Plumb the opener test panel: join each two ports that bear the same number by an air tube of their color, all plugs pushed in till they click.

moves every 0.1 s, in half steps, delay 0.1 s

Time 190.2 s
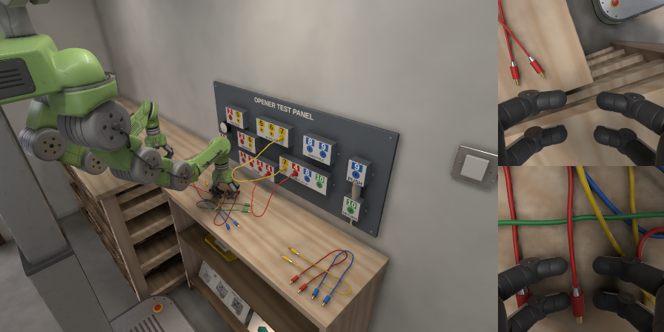C531 R463702524500600500402500521021t519481631i518518630m482518631r482482631e432626455 L389669550500600500406500466024t518520631i518480631m482480631r482520631e350627487

hold
hold
hold
R500500496500494500500t500504500i500497500m500497500r500503500
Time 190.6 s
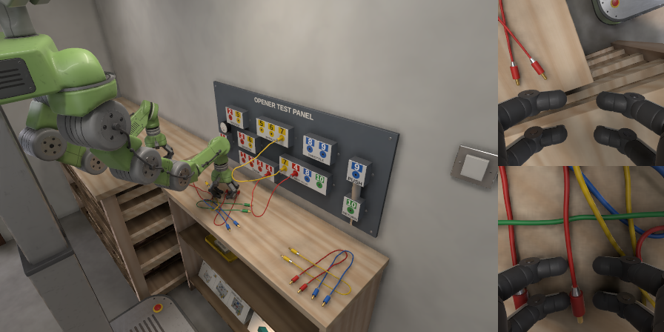C531 R462702525500600500402500521021t519481631i518518630m482518631r482482631e432627455 L389669550500600500406500466024t518520631i518480631m482480631r482520631e350627487

R500500496500490500500t500506500i500495500m500495500r500505500
R500500496
Rt500504500i500495500m500495500r500505500
Rt500503500i500495500m500495500r500505500
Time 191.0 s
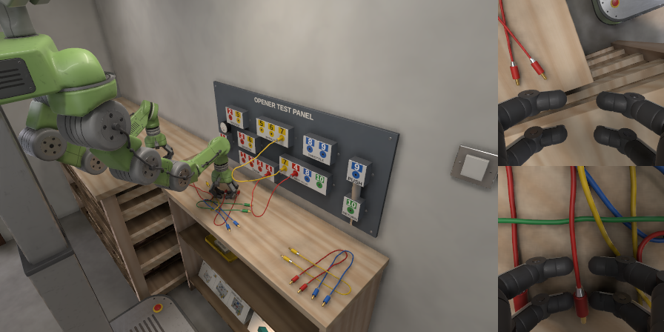C531 R462702524500600500401500517011t519487631i518514630m482514630r482486631e432627455 L389669550500600500406500466024t518520631i518480631m482480631r482520631e350627487

Rt500503500i500495500m500498500r500502500
Rt500503500i500495500m500501500r500499500
Rt500504500i500495500
Rt500504500i500495500
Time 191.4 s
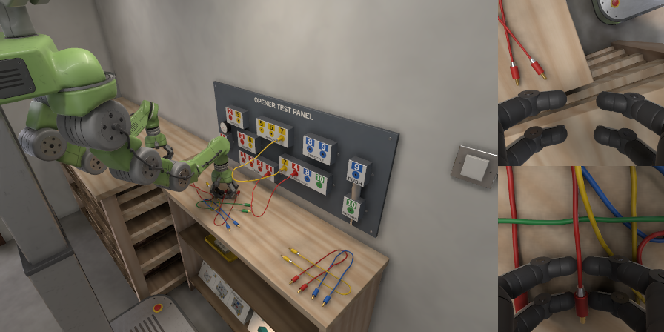C531 R462702524500600500401500517003t519490631i518509631m482513631r482487631e432627454 L389669550500600500406500466024t518520631i518480631m482480631r482520631e350627487

Rt500504500i500495500
Rt500500499i500499500r500501500
Rt500504497i500493496m500493497r500507497
Rt500508494i500487491m500487493r500513493
